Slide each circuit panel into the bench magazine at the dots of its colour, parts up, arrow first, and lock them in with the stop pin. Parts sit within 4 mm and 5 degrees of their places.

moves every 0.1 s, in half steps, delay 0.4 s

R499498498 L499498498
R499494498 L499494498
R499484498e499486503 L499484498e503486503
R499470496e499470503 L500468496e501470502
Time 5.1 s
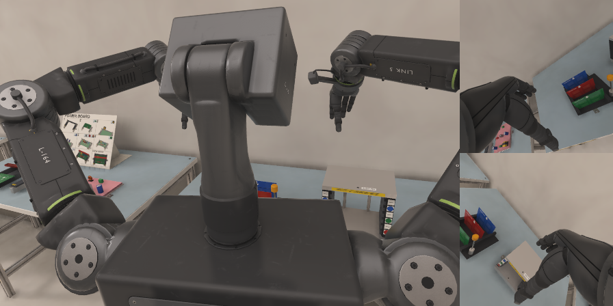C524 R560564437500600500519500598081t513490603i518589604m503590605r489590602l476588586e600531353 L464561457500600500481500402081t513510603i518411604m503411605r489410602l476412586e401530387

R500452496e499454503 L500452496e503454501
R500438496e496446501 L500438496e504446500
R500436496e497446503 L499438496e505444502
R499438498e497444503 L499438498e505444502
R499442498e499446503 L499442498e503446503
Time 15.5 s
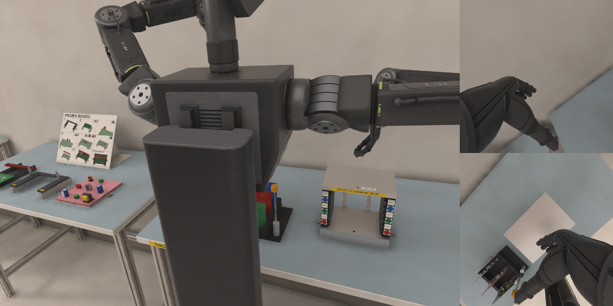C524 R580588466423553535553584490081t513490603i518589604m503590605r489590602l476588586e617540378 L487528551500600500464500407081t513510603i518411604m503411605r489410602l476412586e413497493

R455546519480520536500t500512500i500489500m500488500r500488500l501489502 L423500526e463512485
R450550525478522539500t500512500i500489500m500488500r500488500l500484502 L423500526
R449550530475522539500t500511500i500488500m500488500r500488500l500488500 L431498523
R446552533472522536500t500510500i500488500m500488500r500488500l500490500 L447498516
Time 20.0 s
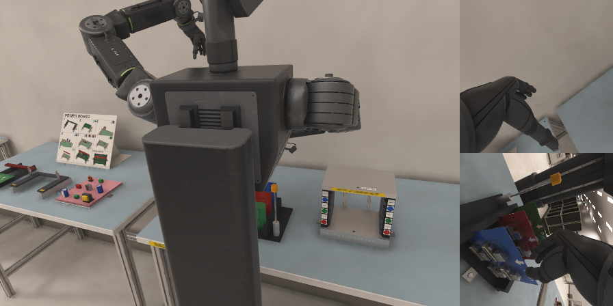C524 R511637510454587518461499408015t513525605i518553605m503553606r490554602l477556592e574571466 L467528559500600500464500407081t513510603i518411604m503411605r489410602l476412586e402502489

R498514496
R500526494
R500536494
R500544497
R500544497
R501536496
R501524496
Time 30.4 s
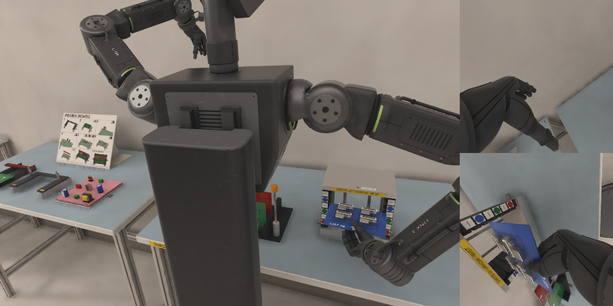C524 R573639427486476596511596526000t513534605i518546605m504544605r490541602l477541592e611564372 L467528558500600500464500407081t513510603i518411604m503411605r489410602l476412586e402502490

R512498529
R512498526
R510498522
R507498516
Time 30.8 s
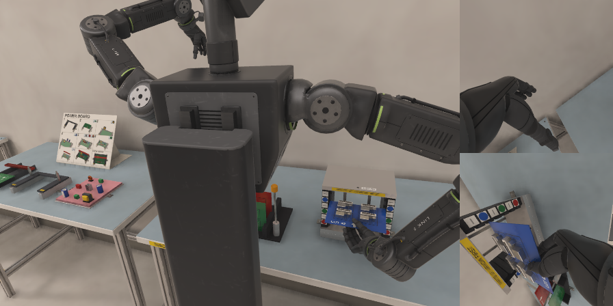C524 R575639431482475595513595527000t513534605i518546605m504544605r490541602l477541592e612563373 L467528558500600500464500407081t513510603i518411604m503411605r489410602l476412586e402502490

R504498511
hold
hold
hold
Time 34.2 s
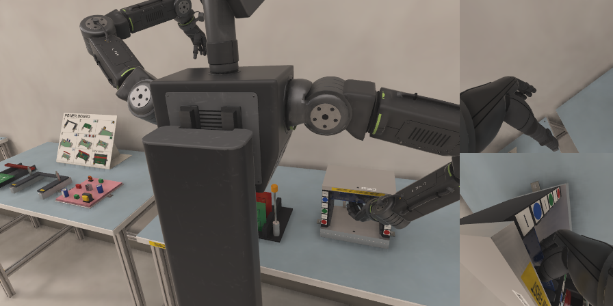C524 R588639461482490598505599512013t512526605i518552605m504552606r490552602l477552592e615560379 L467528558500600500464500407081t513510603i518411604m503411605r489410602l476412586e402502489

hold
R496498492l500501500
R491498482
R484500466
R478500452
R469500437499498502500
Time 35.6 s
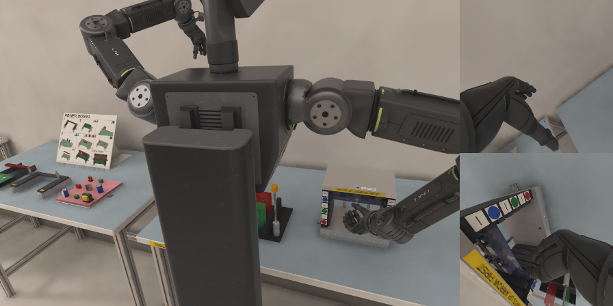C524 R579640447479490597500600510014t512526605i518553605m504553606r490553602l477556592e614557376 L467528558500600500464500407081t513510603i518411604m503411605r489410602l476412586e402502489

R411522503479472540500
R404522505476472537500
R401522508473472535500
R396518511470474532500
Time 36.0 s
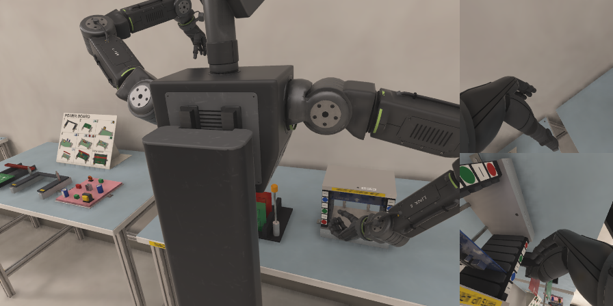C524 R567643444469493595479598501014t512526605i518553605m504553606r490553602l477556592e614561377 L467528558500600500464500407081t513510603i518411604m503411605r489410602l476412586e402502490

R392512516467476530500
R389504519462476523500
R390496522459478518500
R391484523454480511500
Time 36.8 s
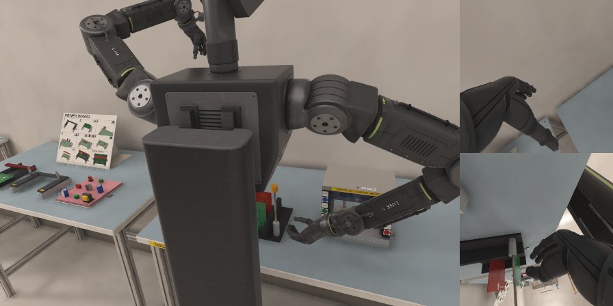C524 R533649448445505583450578462014t512526605i518553605m504553606r490553602l477556592e613574393 L467528558500600500464500407081t513510603i518411604m503411605r489410602l476412586e402502489

R425440523451494490500e472526589
R435442527451496487500
R442446532450498484500
R449454538452498483500
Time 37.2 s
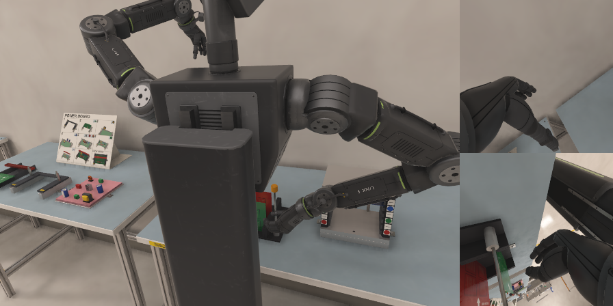C524 R517644452439526575453563439014t512526605i518553605m504553606r490553602l477556592e611580405 L467528558500600500464500407081t513510603i518411604m503411605r489410602l476412586e402502489

R457462542452500483500
R464474548452500483500
R470486554450502484500
R477500562452502486500
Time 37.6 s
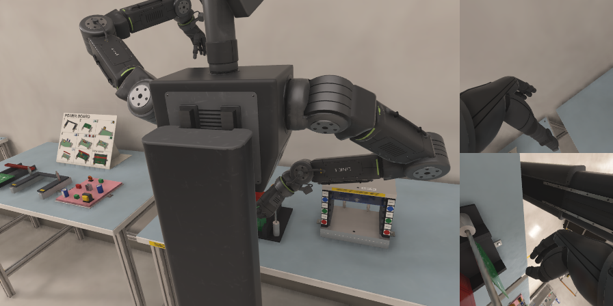C524 R505636456440550562458547422014t512526605i518553605m504553606r490553602l477556592e606584420 L467528558500600500464500407081t513510603i518411604m503411605r489410602l476412586e402502489

R483512564454502487500
R488518563457502489500
R493522554461502490500
R496518541471502494500
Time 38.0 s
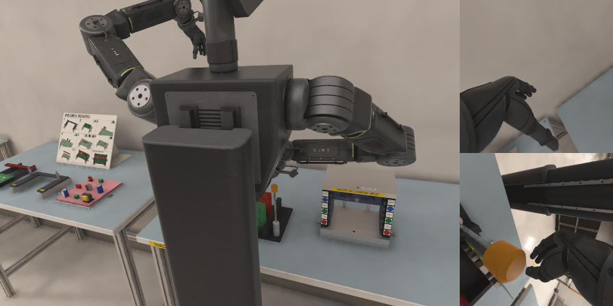C524 R499632464446571545462527412014t512526605i518553605m504553606r490553602l477556592e597584438 L467528559500600500464500407081t513510603i518411604m503411605r489410602l476412586e402502489

R499512528480502496500
R501506514
hold
hold
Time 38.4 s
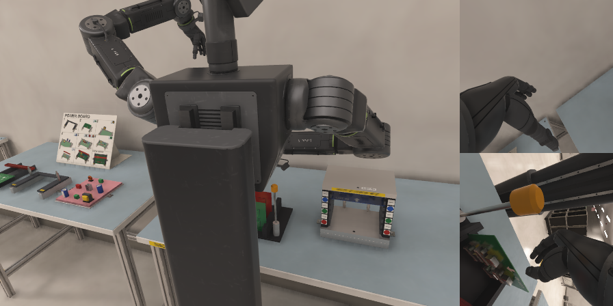C524 R497635473452584526462506408014t512526605i518553605m504553606r490553602l477556592e588584449 L467528559500600500464500407081t513510603i518411604m503411605r489410602l476412586e402502489

R501500498
hold
hold
hold
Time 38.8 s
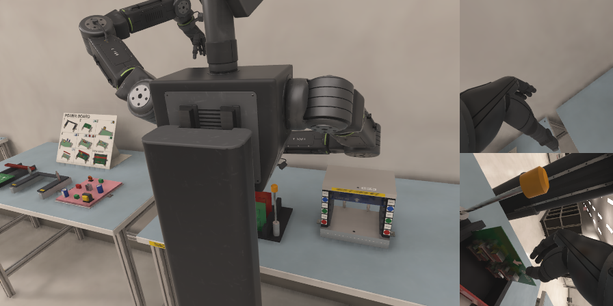C524 R497637477453587518462498408014t512526605i518553605m504553606r490553602l477556592e584584452 L467528559500600500464500407081t513510603i518411604m503411605r489410602l476412586e402502489

hold
R504500495
hold
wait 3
R501504498
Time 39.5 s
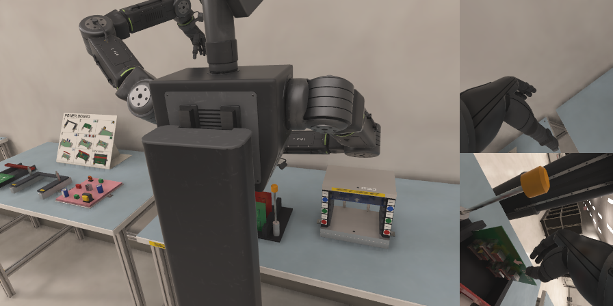C524 R497637477453587518461499408014t512526605i518553605m504553606r490553602l477556592e584584452 L467528559500600500464500407081t513510603i518411604m503411605r489410602l476412586e402502489

R501512498
R501526498500502500500
R503536497
R501544496
R501546496
R501540496
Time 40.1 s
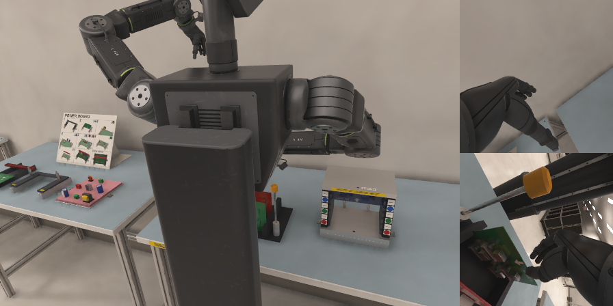C524 R497638477453587518461499408014t512526605i518553605m504553606r490553602l477556592e584585452 L467528559500600500464500407081t513510603i518411604m503411605r489410602l476412586e402502489

R500528497
R501516498
hold
hold
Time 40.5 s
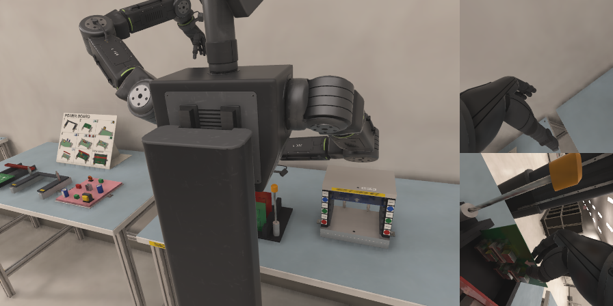C524 R497645477454587518461498408014t512526605i518553605m504553606r490553602l477556592e582588450 L467528559500600500464500407081t513510603i518411604m503411605r489410602l476412586e402502489

Rt500505499i500497500m500496499r500497500l500497500
Rt500507500i500495500m500494500r500495500l500495500
Ri500495500r500495500l500495500
Rt500505500i500495500m500495500r500494500l500495500
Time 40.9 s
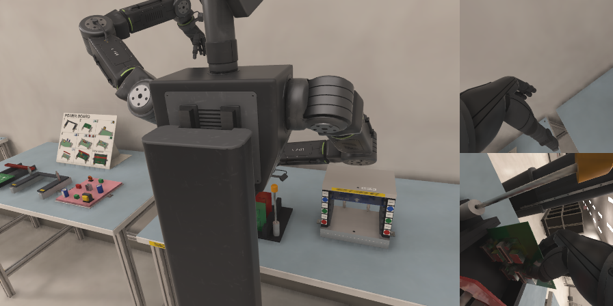C524 R497648477454587518461498408014t512526605i518553605m504553606r490553602l477556592e581589450 L467528559500600500464500407081t513510603i518411604m503411605r489410602l476412586e402502489

Rt500506500i500495500m500494500r500494500l500495500
Ri500494500r500494500l500495500
Rt501504498i500498499m500499499r500494500l500494500
Rt501509496i499497498m500499498r500498499
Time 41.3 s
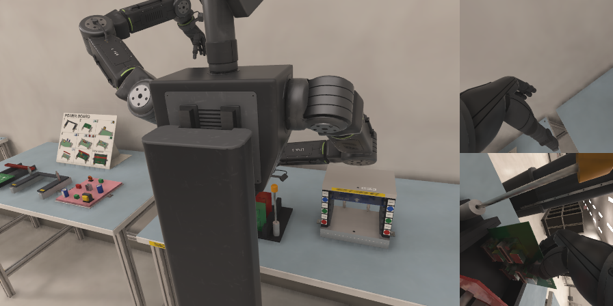C524 R497648477454587519461499408003t512532605i518548605m504547606r490549602l477551592e581589450 L467528559500600500464500407081t513510603i518411604m503411605r489410602l476412586e402502489

Rt502512495i499497497r500497499
Rt501513496i500497498m500496499r500497498l501498500
Rt501514496i500495498r500497499
Rt501513496m500496499
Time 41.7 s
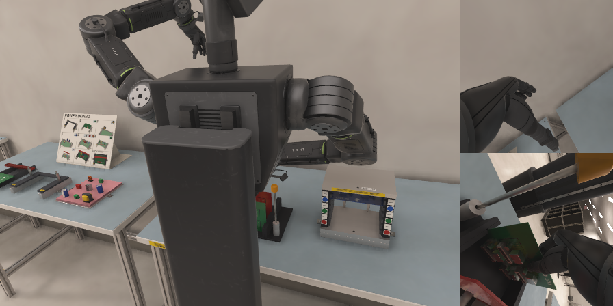C524 R497648477454587519461499408000t512533606i518545606m504545606r489544603l476546592e581589450 L467528558500600500464500407081t513510603i518411604m503411605r489410602l476412586e402502489

hold
hold
R500492497
R500482497
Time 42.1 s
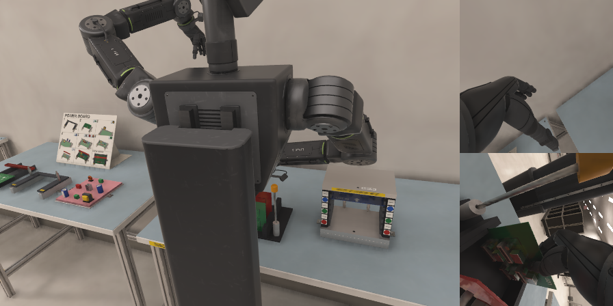C524 R497648477454587519461499408000t512534605i518544605m503544606r489544603l476543592e581589450 L467528559500600500464500407081t513510603i518411604m503411605r489410602l476412586e402502489

R500464497
R503448497r501496498l500498499
R503436497
R501434496
R500444497
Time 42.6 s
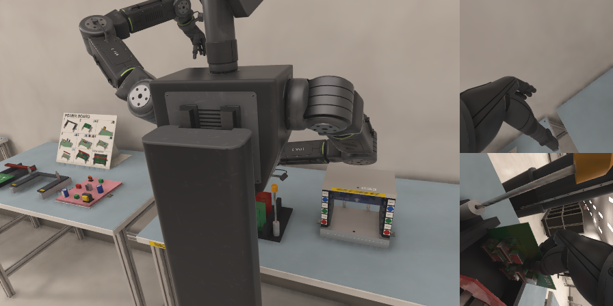C524 R497648477454587519461499408000t512534605i518544606m503544606r489544603l476543592e581589450 L467528559500600500464500407081t513510603i518411604m503411605r489410602l476412586e402502489

R500460497
R501476498i499493497r500499500l501500500
hold
hold
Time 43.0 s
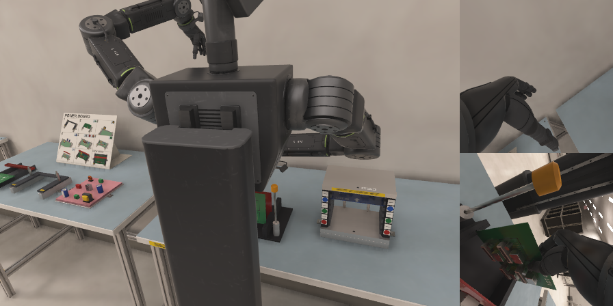C524 R497638477454587519461499408000t512534605i518544606m503544606r489544603l476542592e584585451 L467528559500600500464500407081t513510603i518411604m503411605r489410602l476412586e402502489

hold
hold
R498496490504498501500
R497490482507498504500
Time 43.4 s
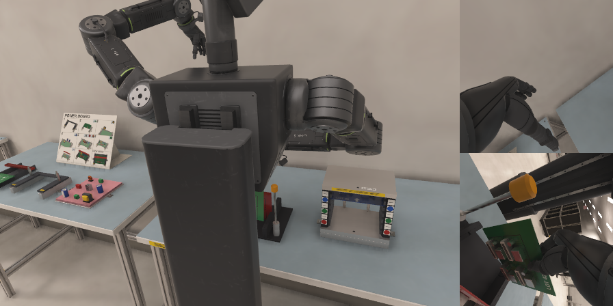C524 R497633477454587519460499408000t513535605i517545606m503544606r489542602l477541592e585583452 L467528559500600500464500407081t513510603i518411604m503411605r489410602l476412586e402502489

R494482466516496509500
R492476451522496514500
R492472435533494517500
R495474425539494522500t499512495
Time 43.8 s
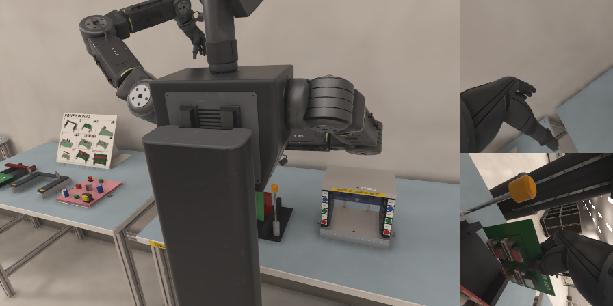C524 R497633477454587519461499408000t513535605i517545606m503544606r489542602l477541592e585583452 L467528559500600500464500407081t513510603i518411604m503411605r489410602l476412586e402502489

R500482419543494523500e553504435
R506492419545494525500
R512504421546494523500
R514514425546496523500
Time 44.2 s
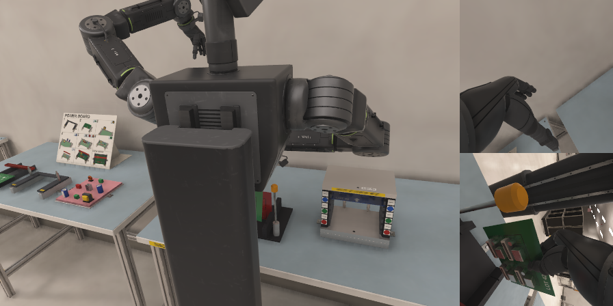C524 R495630471448581528463508408000t513535605i517545606m503544606r489542602l477541592e590583448 L467528559500600500464500407081t513510603i518411604m503411605r489410602l476412586e402502489

R515524426546498520500
R518532429547498519500
R521538429547500519500
R526542433548502517500
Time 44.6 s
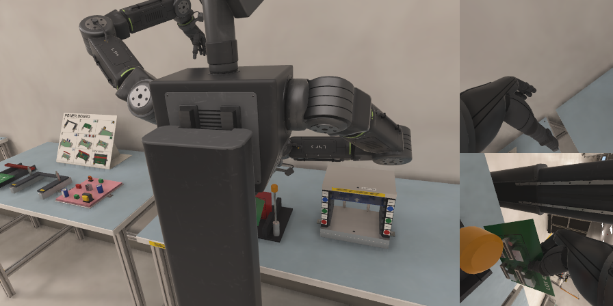C524 R496628459438564544463526411000t512535605i517545606m503544606r489542602l477541592e598584436 L467528558500600500464500407081t513510603i518411604m503411605r489410602l476412586e402502489

R530542434550502516500
R537544437549504513500
R547542438549506513500
R558540441549508510500
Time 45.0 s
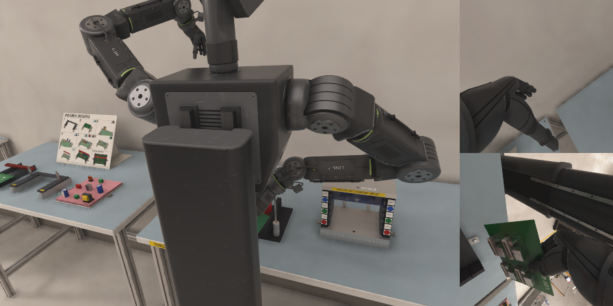C524 R498632449431543558460544420000t512535605i517545606m503544606r489542602l477541592e604587418 L467528558500600500464500407081t513510603i518411604m503411605r489410602l476412586e402502489

R573538444549510505500
R587534450548514499500e514458434
R598530455546518495500e513456438
R606526461544522488500
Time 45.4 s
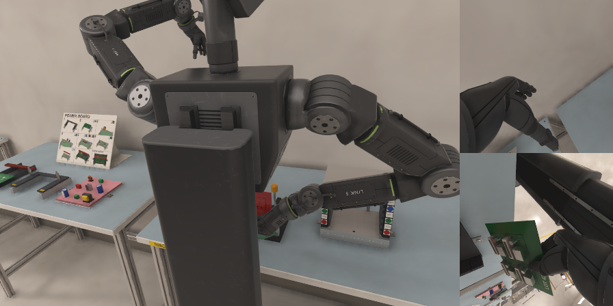C524 R504639439430519568454561435000t512535605i517545606m503544606r489542602l477541592e608585401 L467528558500600500464500407081t513510603i518411604m503411605r489410602l476412586e402502489

R608522468541524482500
R607520473539526478500t499512496r501498499
R602516479535530474500
R596514482532532472500
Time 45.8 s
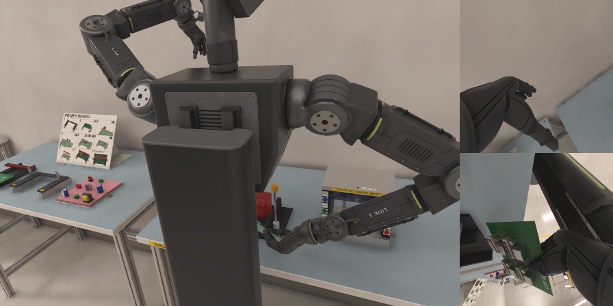C524 R517644431434499575449574457000t512535605i517545606m503544606r489542602l477541592e610578389 L467528558500600500464500407081t513510603i518411604m503411605r489410602l476412586e402502489

R591512485527534471500r500499500
R586510489526534469500
R579508491524534468500
R576508494523534467500
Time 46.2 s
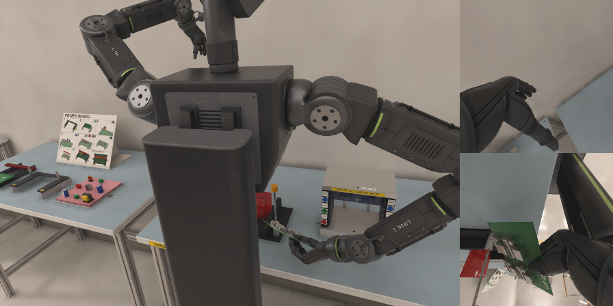C524 R535647427444488582454587482000t512535605i517545606m503544606r490541602l477541592e611572380 L467528558500600500464500407081t513510603i518411604m503411605r489410602l476412586e402502489

R572506496520536467500
R569506499520536467500
R568504503520536467500
R564504505517536467500
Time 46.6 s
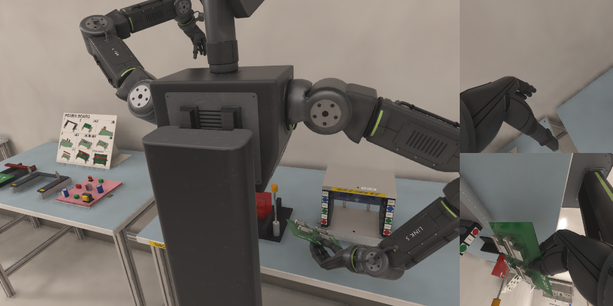C524 R550649425457483589468595503000t512535605i517546606m503544606r490541602l477541592e610570375 L467528558500600500464500407081t513510603i518411604m503411605r489410602l476412586e402502490

R559502508516534469500
R549502507514528475500
R536502507511522481500
R525500505508516488500
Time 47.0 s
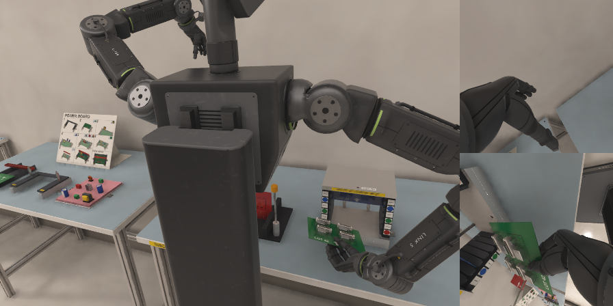C524 R562650425471479593488598519000t512535605i517546606m503544606r490541602l477541592e609571373 L467528558500600500464500407081t513510603i518411604m503411605r489410602l476412586e402502490

R513500503504510493500
hold
hold
hold
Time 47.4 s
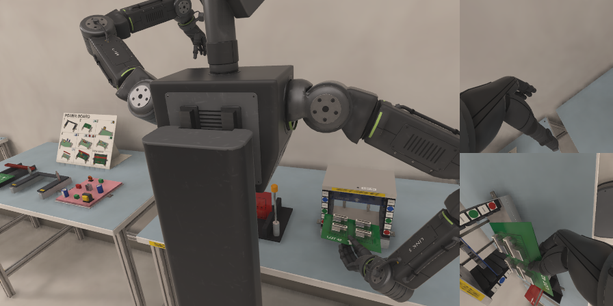C524 R572650426482475595508596527000t512535605i517546606m503544606r490541602l477541592e607573372 L467528558500600500464500407081t513510603i518411604m503411605r489410602l476412586e402502490

hold
hold
R497498500
R496498502
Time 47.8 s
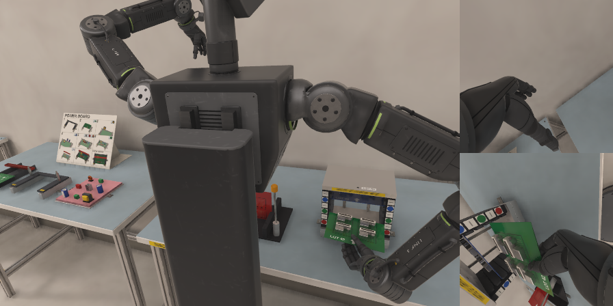C524 R574650426486474595512595528000t512535605i517546606m503544606r490541602l477541592e607574372 L467528558500600500464500407081t513510603i518411604m503411605r489410602l476412586e402502490

hold
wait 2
R500498500500500497500
R500498503498500496500
R504498508494500492500r500501500
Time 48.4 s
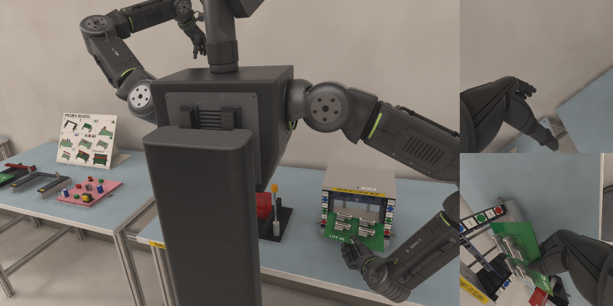C524 R573650427486474595512595528000t512535605i517546606m503544606r490541602l477541592e607574372 L467528558500600500464500407081t513510603i518411604m503411605r489410602l476412586e402502490

R507496514491498492500
R510496522489498491500
R512496526491498492500i500492497r500499499
R512496529
R512498526497500497500
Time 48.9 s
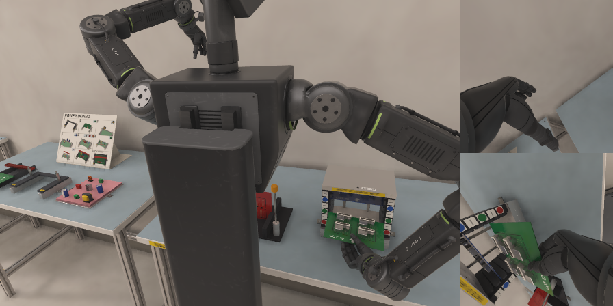C524 R574650428485476596514596526000t512535605i517546606m503544606r490541602l477541592e607573372 L467528558500600500464500407081t513510603i518411604m503411605r489410602l476412586e402502490

R511498525
R509498523
R509498518
R510498513
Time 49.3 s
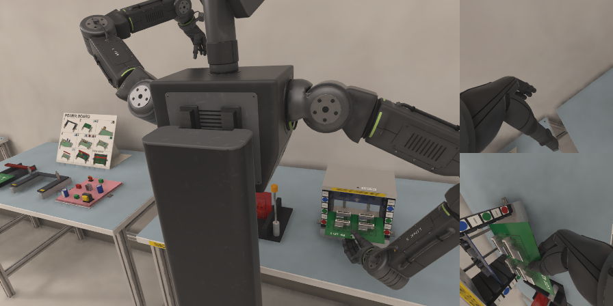C524 R576650433483482597518596521000t512535605i518546606m503544606r490541602l477541592e609571373 L467528558500600500464500407081t513510603i518411604m503411605r489410602l476412586e402502490

hold
Rt504513495m500498499r500501500
hold
hold
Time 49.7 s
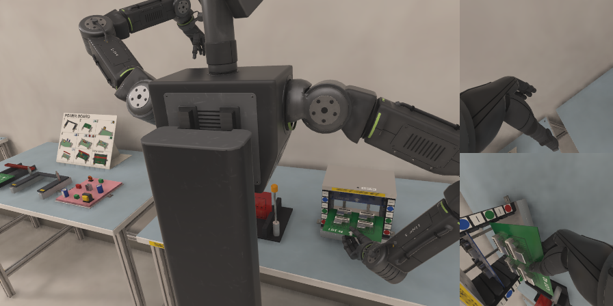C524 R576650435483482597518596521000t509534605i518545606m503544606r490541602l477541592e609571374 L467528558500600500464500407081t513510603i518411604m503411605r489410602l476412586e402502490

hold
R503500497t505513496
R499500492
R496500480
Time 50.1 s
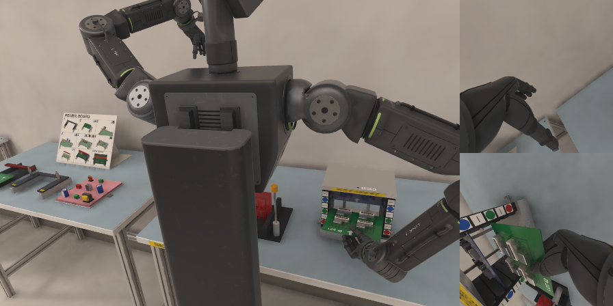C524 R577650436483482597518596521000t509534605i518545606m503544605r490542602l477541592e609570374 L467528558500600500464500407081t513510603i518411604m503411605r489410602l476412586e402502490

R491498471
R484498463
R481498460
R483498467
R488500474
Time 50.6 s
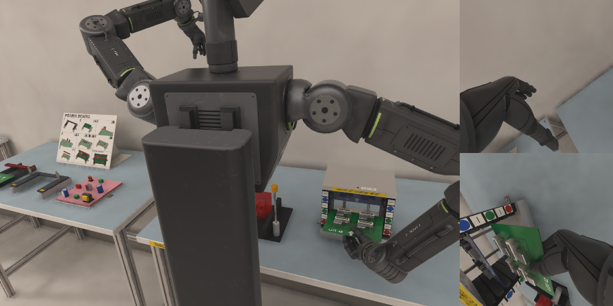C524 R577650435483482597518596521000t511534605i518546606m503544606r489542602l477541592e609571374 L467528558500600500464500407081t513510603i518411604m503411605r489410602l476412586e402502490

hold
R496500492
hold
hold
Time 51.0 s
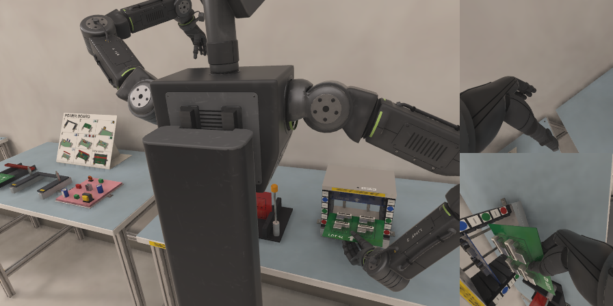C524 R575650429483482597518596521000t512535605i518546606m503544606r489542602l477541592e609571372 L467528558500600500464500407081t513510603i518411604m503411605r489410602l476412586e402502490

hold
R500498500
R503498503500498503500
R508498509500494506500
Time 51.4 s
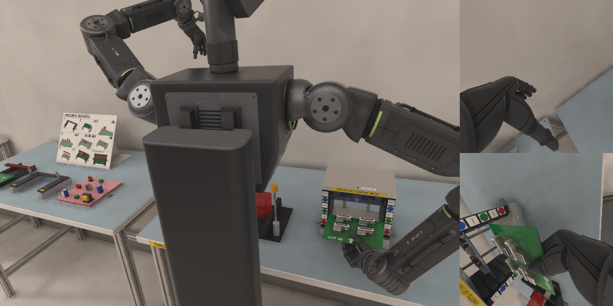C524 R574650428483482597518596521000t512535605i518546606m503544606r489542602l477541592e608571372 L467528558500600500464500407081t513510603i518411604m503411605r489410602l476412586e402502490

R511500515499492507500t504513496i499491497
R514500520499492507500
R516498524500492506500
R516498527
R515498529
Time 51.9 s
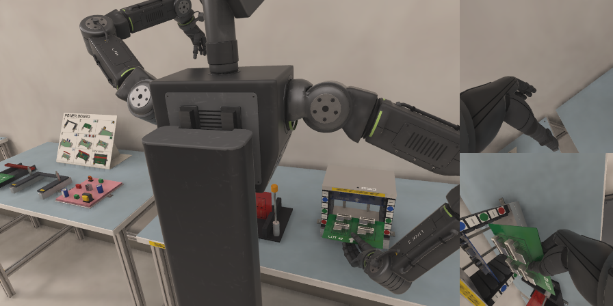C524 R575650428482482597516596521000t512535605i518546606m503544606r489542602l477541592e609570372 L467528558500600500464500407081t513510603i518411604m503411605r489410602l476412586e402502490

R512498526
R509498523
R506498518500500500500
R504498511
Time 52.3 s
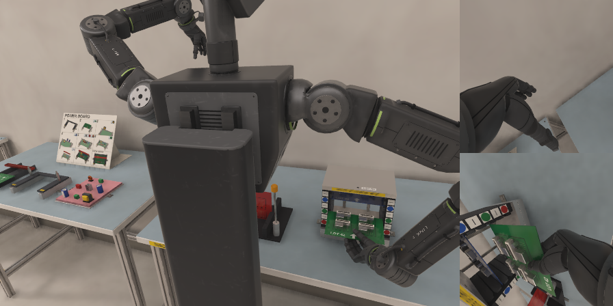C524 R577650433479481596512597522000t513535605i518546606m503544606r489542602l477541592e610569373 L467528558500600500464500407081t513510603i518411604m503411605r489410602l476412586e402502490

hold
hold
hold
R500500503
